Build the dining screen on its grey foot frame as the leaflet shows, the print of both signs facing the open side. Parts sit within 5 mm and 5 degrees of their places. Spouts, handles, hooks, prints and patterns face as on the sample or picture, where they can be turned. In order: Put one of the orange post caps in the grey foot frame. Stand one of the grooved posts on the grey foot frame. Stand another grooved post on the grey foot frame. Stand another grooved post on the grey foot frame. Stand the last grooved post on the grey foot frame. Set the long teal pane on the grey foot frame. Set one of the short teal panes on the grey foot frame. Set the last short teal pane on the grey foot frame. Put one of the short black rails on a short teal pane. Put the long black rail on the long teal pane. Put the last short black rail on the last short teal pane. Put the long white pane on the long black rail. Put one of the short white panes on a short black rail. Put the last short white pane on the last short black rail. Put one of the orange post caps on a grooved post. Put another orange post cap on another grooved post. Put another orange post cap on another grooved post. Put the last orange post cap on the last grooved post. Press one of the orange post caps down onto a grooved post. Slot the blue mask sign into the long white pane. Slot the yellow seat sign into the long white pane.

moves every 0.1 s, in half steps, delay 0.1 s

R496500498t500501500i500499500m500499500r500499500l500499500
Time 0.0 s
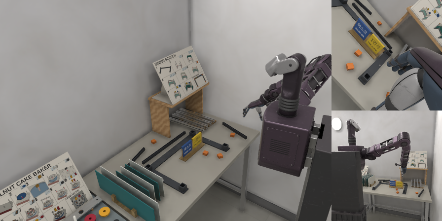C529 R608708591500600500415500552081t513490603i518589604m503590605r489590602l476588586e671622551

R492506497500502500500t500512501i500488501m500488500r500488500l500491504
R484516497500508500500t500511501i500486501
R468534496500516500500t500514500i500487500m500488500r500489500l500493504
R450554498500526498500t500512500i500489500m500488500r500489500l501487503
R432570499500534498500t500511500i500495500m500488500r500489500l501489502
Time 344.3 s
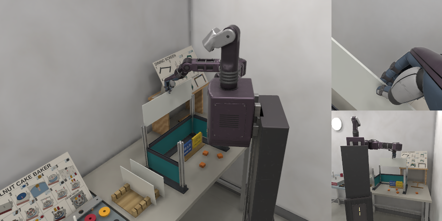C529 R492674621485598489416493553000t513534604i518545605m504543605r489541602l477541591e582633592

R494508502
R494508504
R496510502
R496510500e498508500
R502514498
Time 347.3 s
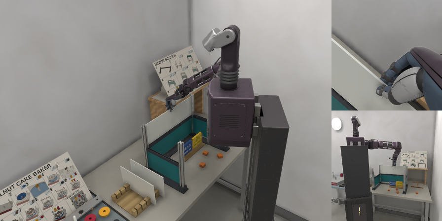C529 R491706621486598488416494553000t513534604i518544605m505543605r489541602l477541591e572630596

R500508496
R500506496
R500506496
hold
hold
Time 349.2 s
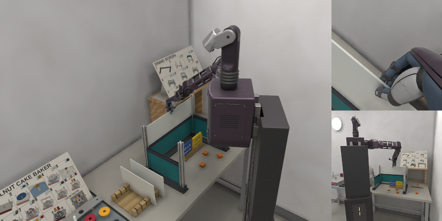C529 R492708621486598488416495554003t514530604i518547605m505545605r490543602l477542591e570629597

Rt499496500m499506500l499511500
Ri500503500r500506500
Rr500504500l500503500
hold
hold
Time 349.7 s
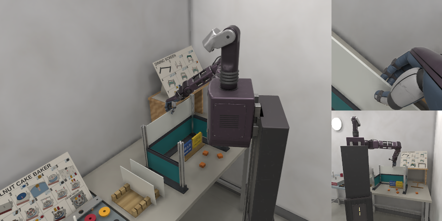C529 R492708621486598488416495554014t512526604i518553605m504552605r490553602l476554592e570629597

R500488496t500499500i500501500m500502500r500501500l500501500
R500472494
R505450482500496500500m500501500
R509434465502490500500
R521438434502480498500
R529454410500470498500
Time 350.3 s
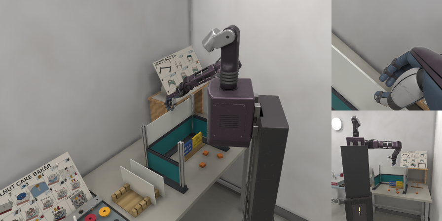C529 R492700618487598488415495552016t512525604i518554605m504554605r490554602l476555592e576628595

R532468393498464498500
R526476390498462498500e539492481
R508486389500462498500e519498491
R488494393500460498500e490500505
R466508396500460496500e457504519
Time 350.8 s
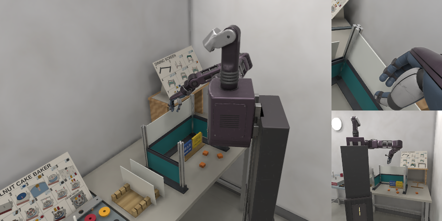C529 R499691595492599486404496526016t512525604i518554605m504554605r490554602l476555592e587626590

R446518402498460496500
R429528411498462498500
R422536418500462498500
R420544422500464498500
R422548424500464498500
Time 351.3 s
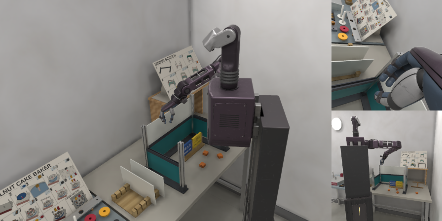C529 R486696572499599484400498493016t512525604i518554605m504554605r490554602l476555592e568627597

R424552426500464498500
R428556427500464498500
R430560429500466498500
R432564429502464500500
R435568431502464500500
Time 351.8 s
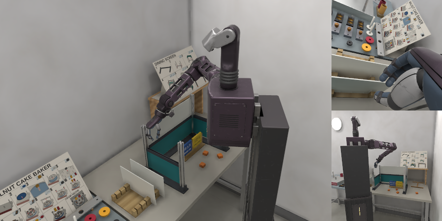C529 R470708556506599484406500466016t512525604i518554605m504554605r490554602l476555592e535631598

R435568433502464500500
R435568435500466498500
R437568435500466498500
R443564436500468500500
R449558442500470500500
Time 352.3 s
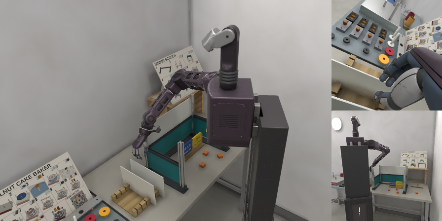C529 R451727539513598488422502437016t512525604i518554605m504554605r490554602l476555592e510644585

R463542457500478502500
R476528472500486502500
R489512487
hold
hold
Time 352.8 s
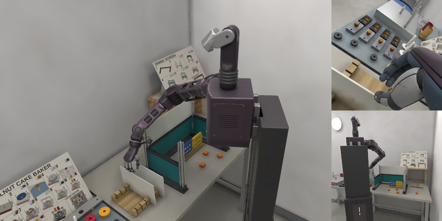C529 R443737529514598489434502425016t512525604i518554605m504554605r490554602l476555592e501656573

hold
hold
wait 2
R502498500
R502498502
R502498500
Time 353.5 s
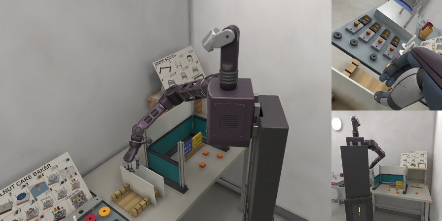C529 R443737530514598490434502425016t512525604i518554605m504554605r490554602l476555592e501656573

hold
hold
R502508498
R502518498
R502532498500498498500
R500540498
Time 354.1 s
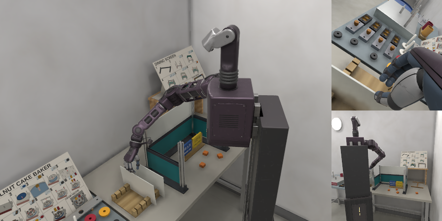C529 R443738530514598490434502425016t512525604i518554605m504554605r490554602l476555592e501658572

R502542500
R502536498
R500528498
R502522498
Re496502494
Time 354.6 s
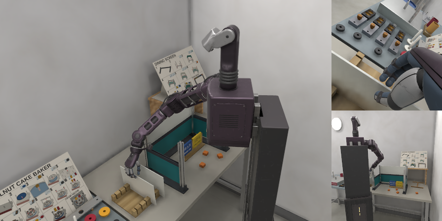C529 R443747530515598489434502425016t512525604i518554605m504554605r490554602l476555592e501665566

R502504498
hold
hold
hold
Rt500504500i500496500m500496500r500495500l500494500
hold
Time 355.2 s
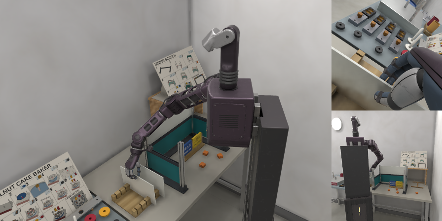C529 R443749530515598490434502425016t512525604i518553605m504553605r490554602l476555592e501665565

Ri500496500m500496500r500495500l501494500
Rt500503500i500496500m500495500r500495500l501494500
Rt500503500i500496500r500495500l500494500
Rt500503500i500495500m500495500r500494500
Rt500504500i500495500m500495500
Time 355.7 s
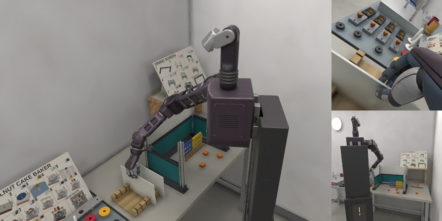C529 R443749530515598490434502425003t513531604i518547605m504546605r489545603l477545592e501665565

Rt501500500m500499500r500499499l500498500
Rt501512495i499495497m500498498r500497499
Rt503524489i499490495m500496497r501496498
Rt504531484i498487493m500493496
Rt504529485i498486493r501495498l501498499
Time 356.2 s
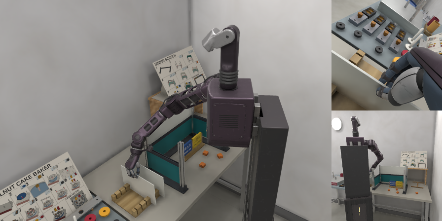C529 R443749530515598490434502424000t513532604i519544605m503544605r489544603l476543592e501665565

Ri496486493m501492496l501497499
Rt503530484m501493497
hold
Rr501495497
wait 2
R502496498502498500500
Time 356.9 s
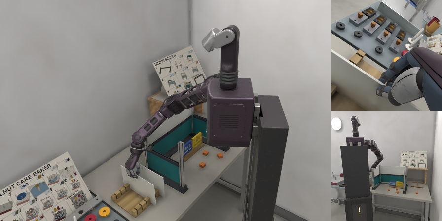C529 R443749530515598490435502424000t513533604i518543605m503544605r489543602l476543592e501665565

R502490498502492500500
R500484498500484500500
R498478498500478502500
R500468498500478502500i498484492m501492496r501497499
R500454498500480500500
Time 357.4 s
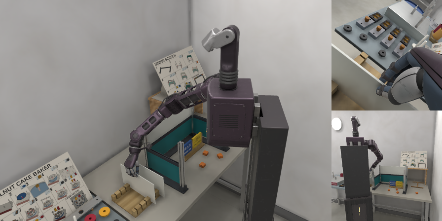C529 R442746530516598492444502417000t513533604i518545605m503543605r490542601l477541591e499665565

R502438498500486500500
R502428496
R504424498
R502424498t502527485i499482491m499493496e501448536
R502422498
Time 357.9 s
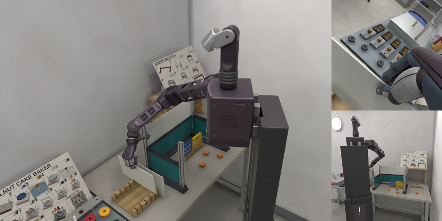C529 R443731530516599493451502413000t514534604i517545605m505543605r490542602l477540591e499656571

R502424496
R502424496
R502426498
R502438498
R502454498
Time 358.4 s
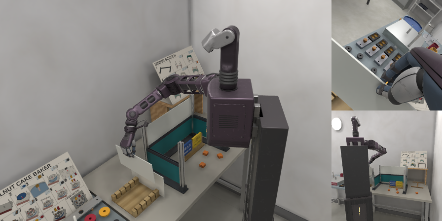C529 R442713530516599493451502413000t514534604i517545605m503543605r490542602l477540591e501644578

R502476496
hold
R502498498
Rt501527485r500499500
R502498498
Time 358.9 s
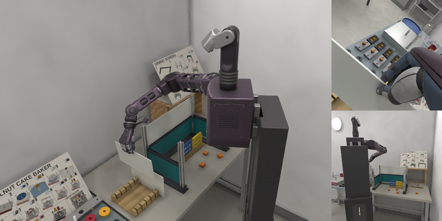C529 R442709530516598493451502413000t514534604i517545605m503543605r490542602l477540591e501641580

R504494496502502500500e496490500
R505490492502506500500e500484504
R509480487502514500500e507476512
R513470483502522500500e509470515
R518458479504530500500e511454519
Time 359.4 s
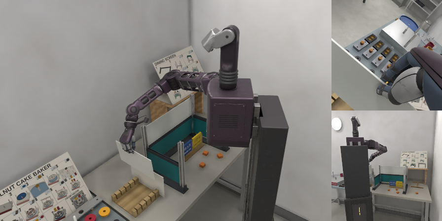C529 R443707529516598493447503415000t513534604i517545605m503543605r490542602l477540591e501639581

R522452474504534500500
R524450470504536500500
R522448468504538498500t500526485m501492495r500498499
R524448468504540498500
R524448468504540498500
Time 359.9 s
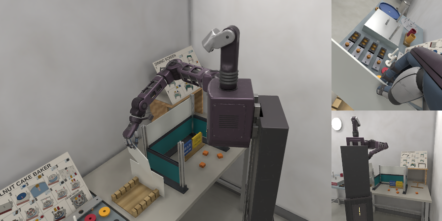C529 R448695523514599492424506436000t513534603i517545605m502543605r490542602l477540591e504627584

R524446468504540500500
R522446470504538500500
R522450470502538500500e496474494
R520454472502536498500e491476491
R514462477502528500500
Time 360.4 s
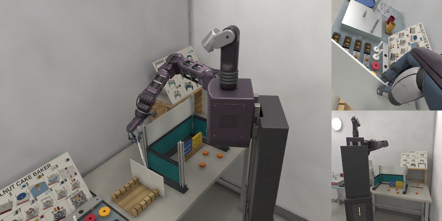C529 R453684517512599491408507461000t513534603i517545605m502543604r490542602l477540591e504619584

R511474483502520500500
R507484491
hold
hold
R502500496500502500500
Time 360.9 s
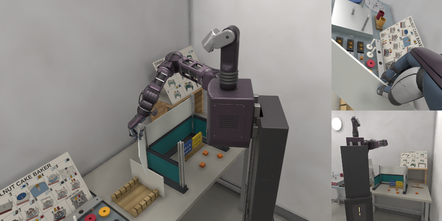C529 R455678514511599490404508475000t513534603i517545605m502543604r490542602l477540591e503616583

hold
hold
B500500499
R502498498 B500504492
B499511480
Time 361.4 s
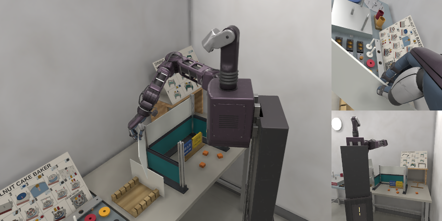C529 R455678514510599490403508476000t513534603i517545605m502543604r490542602l477540591e502617583

Rt500526486i499481490m502492495r500499500 B498520465
R503496490502500500500 B498528451
B498534440
R502498494 B498539430
Rm500493496r500498499 B498541426
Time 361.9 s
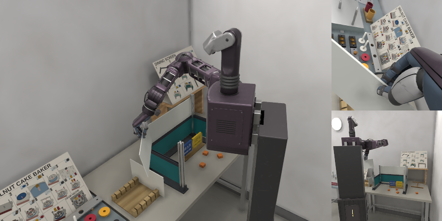C529 R460678517509599489401508492000t512534603i517545605m504543604r490542602l477540591e515616578

B499541424
B499540426
B499538431
Rt500526487m502492496 B498534439
B498528450
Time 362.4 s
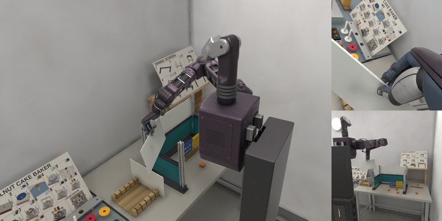C529 R469678522506599487402508518000t512534603i517545605m502543604r489542602l477540591e539616566

B498520463
Rt500526486m500493496r500499500 B499513477
B500505491
hold
hold
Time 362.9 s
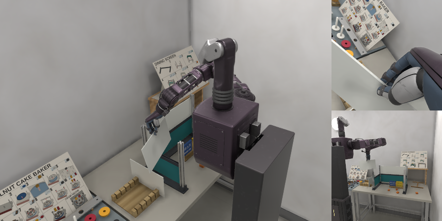C529 R472678522504599487404508528000t512534604i517545605m503543605r489542603l477541591e548616558

hold
hold
hold
hold
hold
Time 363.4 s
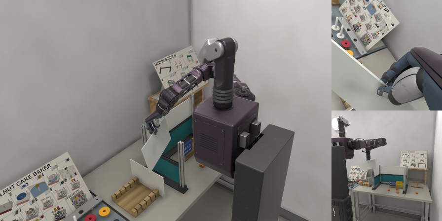C529 R472678523504599486404508528000t512534604i517545605m503543605r489542603l477541591e548616559

hold
R507494508500504500500
R513488519500510502500
R529480540502520504500r500497499l499499500
R543472559502528504500
